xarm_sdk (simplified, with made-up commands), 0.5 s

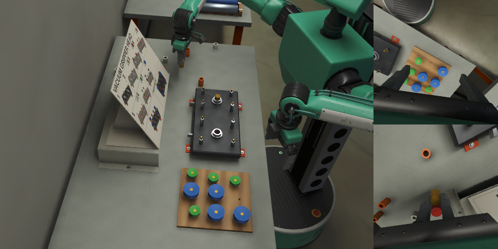R 523 -308 108, 0 -1 -100, 59 81 -1, 21. L 425 381 264, 0 0 -100, 0 100 0, 110. Base. Camera 945 1016 1151, -23 -65 -72, -96 28 5
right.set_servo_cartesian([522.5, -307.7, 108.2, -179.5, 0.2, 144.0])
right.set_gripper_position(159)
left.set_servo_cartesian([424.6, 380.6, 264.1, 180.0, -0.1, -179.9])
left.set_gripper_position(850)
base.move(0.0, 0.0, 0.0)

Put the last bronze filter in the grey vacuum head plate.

right.set_servo_cartesian([512.9, -179.4, 133.5, -179.8, -0.1, 144.1])
right.set_gripper_position(89)
left.set_servo_cartesian([424.6, 381.0, 264.0, 180.0, 0.0, -179.9])
